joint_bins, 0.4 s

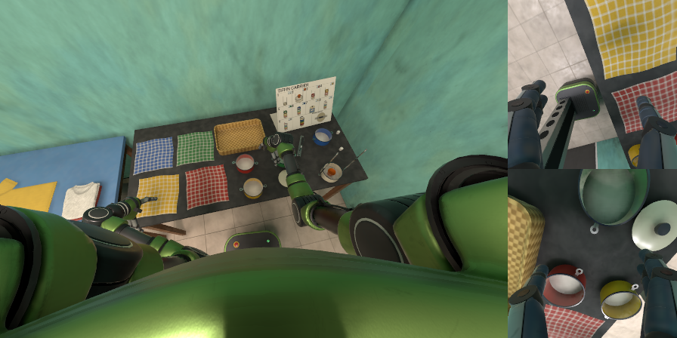R joints -4 13 75 25 -55 140, 596 -147 125, 0 0 -100, -81 -59 0, 126, tips 0 -75 146, 12 74 147, -12 74 147. L joints 61 -10 114 40 -95 105, 298 471 204, 0 0 -100, 94 -35 0, 126, tips 0 75 145, 12 -74 147, -12 -74 147. Torso joints 818. Base. Camera 94 -6 1002, 43 -5 -90, -11 -99 0

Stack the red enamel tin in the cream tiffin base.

93 140 108 98 150 179 255 128 128 128 128 128 128 128 128 128 128 128 128 128 128 128 255 128 128 128 128 128 128 128 128 128 128 128 128 128
